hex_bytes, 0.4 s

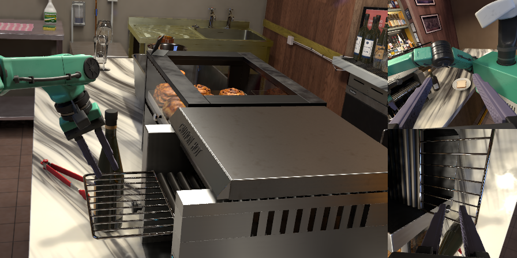R -146 484 980, 40 91 12, -88 42 -24, 26. L -529 237 744, 86 18 -48, -51 13 -85, 80. Camera 743, 3 36 93, 100 -8 0

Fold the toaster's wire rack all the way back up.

7B1A4587370E80F7F6ACC7FE8027F9800800800000
